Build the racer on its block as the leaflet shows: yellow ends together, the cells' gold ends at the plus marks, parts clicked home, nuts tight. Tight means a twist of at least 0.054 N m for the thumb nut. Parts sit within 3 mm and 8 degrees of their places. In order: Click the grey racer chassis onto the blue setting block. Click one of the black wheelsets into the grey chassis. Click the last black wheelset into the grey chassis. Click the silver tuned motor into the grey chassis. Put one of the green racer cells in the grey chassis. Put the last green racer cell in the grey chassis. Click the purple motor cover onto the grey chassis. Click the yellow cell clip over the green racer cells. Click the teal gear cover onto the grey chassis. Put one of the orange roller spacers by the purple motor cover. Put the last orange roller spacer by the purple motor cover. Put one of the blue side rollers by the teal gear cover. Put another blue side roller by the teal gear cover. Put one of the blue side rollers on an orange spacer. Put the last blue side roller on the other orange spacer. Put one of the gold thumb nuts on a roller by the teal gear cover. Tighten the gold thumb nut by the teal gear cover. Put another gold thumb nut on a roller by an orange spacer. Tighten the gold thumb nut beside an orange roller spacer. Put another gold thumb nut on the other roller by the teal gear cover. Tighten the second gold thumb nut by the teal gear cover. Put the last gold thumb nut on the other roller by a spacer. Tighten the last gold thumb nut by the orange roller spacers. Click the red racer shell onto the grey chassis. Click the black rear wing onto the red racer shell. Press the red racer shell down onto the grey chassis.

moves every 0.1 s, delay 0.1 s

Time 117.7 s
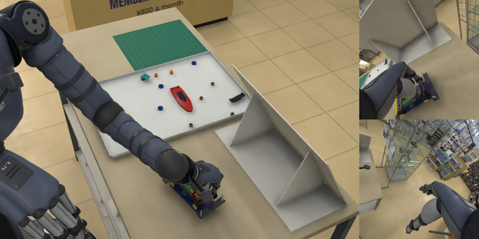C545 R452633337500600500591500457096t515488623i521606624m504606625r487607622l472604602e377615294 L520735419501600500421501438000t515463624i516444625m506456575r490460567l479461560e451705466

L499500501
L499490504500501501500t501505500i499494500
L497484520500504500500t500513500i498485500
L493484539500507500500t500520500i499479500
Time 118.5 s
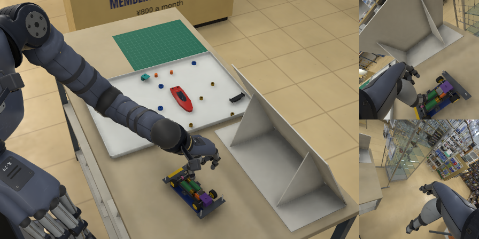C545 R453633337500600500591500457096t515488623i521606624m504606625r487607622l472604602e377615294 L516728442501600500413500451042t515492625i515413626m506456575r490460567l479461560e445706493

L486498554500511500500
L481499553500511500500
L476501550500511500500
L472503548500511500500
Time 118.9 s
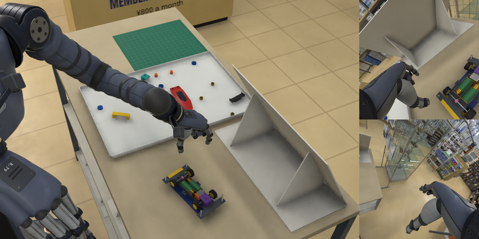C545 R453633337500600500590500457096t515488623i521606624m504606625r487607622l472604602e377615294 L509728465500600500406500466047t515496624i515411626m506456575r490460567l479461560e432700519

L467505544500511500500
L463505541500511500500
L459506538500511500500
L456508535501512501500
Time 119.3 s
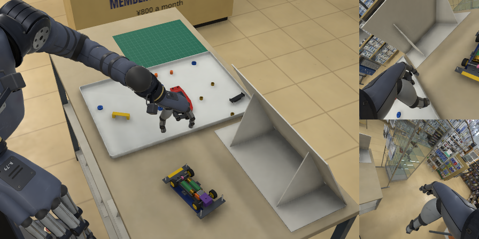C545 R453633337500600500591500457096t515488623i521606624m504606625r487607622l472604602e377615294 L495730484501600499402501482047t515496625i515411625m506456575r490460567l479461560e409686539

L455509533501511501500
L454509532500510500500e434468508
L452510530500510500500e428476494
L451510528500511501500e429479484
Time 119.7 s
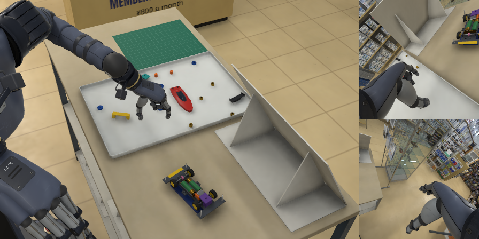C545 R453633337500600500590500457096t515488623i521606624m504606625r487607622l472604602e377615294 L475733498500600499400500499047t515496625i515411625m506456575r490460567l479461560e380673543

L453509526500510500500e432487471
L456509524501509500500e436500457
L465507518501507500500e451507457
L475505511500505500500e469505468
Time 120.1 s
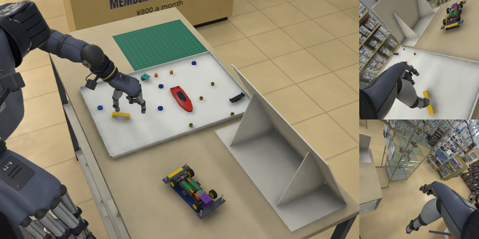C545 R453633337500600500591500457096t515488623i521606624m504606625r487607622l472604602e377615294 L456737509500600500401500513047t515496625i515411625m506456575r490460567l479461560e354671527

L487504506500503500500e486503483
Le496502494
hold
hold
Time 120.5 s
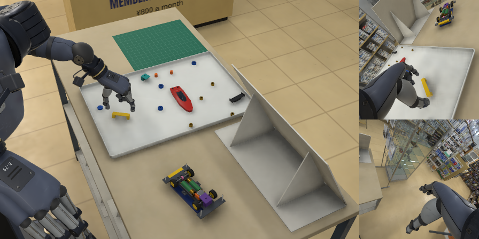C545 R453633337500600500590500457096t515488623i521606624m504606625r487607622l472604602e377615294 L451738511501600500401501516047t515496625i515411625m506456575r490460567l479461560e350672523

L500507499
L500513499500501501500
L500515500
L500514500
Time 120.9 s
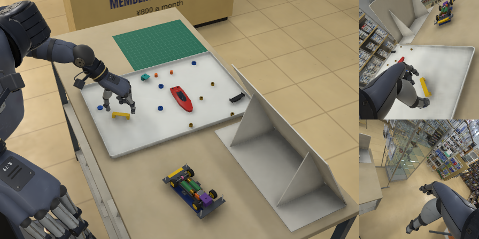C545 R453633337500600500590500457096t515488623i521606624m504606625r487607622l472604602e377615294 L451742511500600500401500517047t515496625i515411625m506456575r490460567l479461560e351673523

L500509500
hold
hold
Lt500497500i500504500
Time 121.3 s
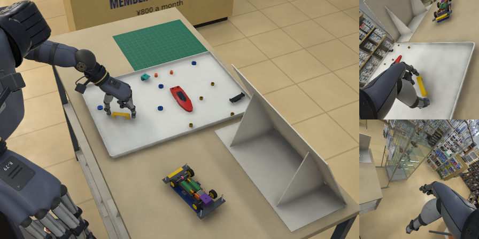C545 R453633337500600500590500457096t515488623i521606624m504606625r487607622l472604602e377615294 L451745511500600500401500517047t515496625i515411625m506456575r490460567l479461560e351675522

Lt500496500
Lt500496500i500504500
Lt500496500i500504500
Lt500496500i500505500
hold
Lt500496500i500505500
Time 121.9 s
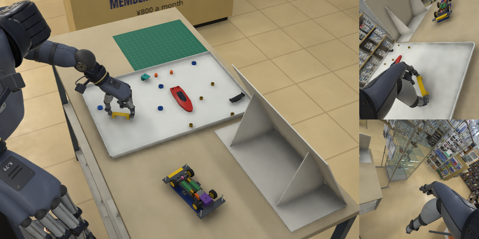C545 R453633337500600500590500457096t515488623i521606624m504606625r487607622l472604602e377615294 L451745511500600500401500517038t515490625i515418626m506456575r490460567l479461560e351674522

Lt500498500i501503500m500500499r500500499
Lt500494500i501507500m500500498r500500498l500500498
Lt501489499i501511499m500500497r500500497l501500497
Lm500500497r500500497
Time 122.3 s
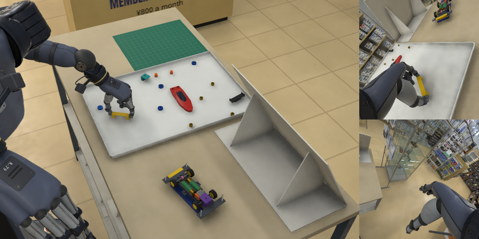C545 R453633337500600500590500457096t515488623i521606624m504606625r487607622l472604602e377615294 L451745511500600500401500517036t515490625i515420626m506456573r490460565l479461558e351674522

Lt501487499i501512499m500500497r500500497l501499497
Lm500500497r500500497
Lm500500497r500500497l500500498
Lm500500497r500500497l500500498
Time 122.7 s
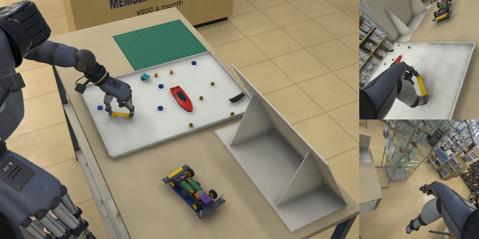C545 R453633337500600500590500457096t515488623i521606624m504606625r487607622l472604602e377615294 L451745511500600500401500517036t515489624i515420626m506456569r490460561l479460555e351674522

L500498500
L500490500i501512498m500500497r500499497l500499498
L503482499e497504494
L517480493500498500500m500500497l500499498e508524489
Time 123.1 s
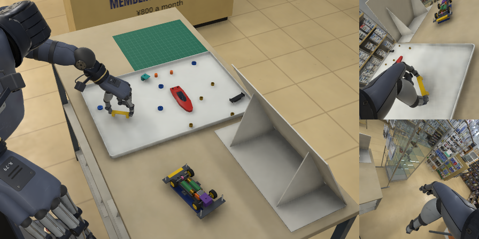C545 R453633337500600500590500457096t515488623i521606624m504606625r487607622l472604602e377615294 L451742511500600500401500517036t515489624i515420625m506456566r490459558l479459553e351674523

L533482486500496500500m500499498r500499498
L544484483500495500500
L549487481500494500500
L550489480500494500500m500499499r499498499
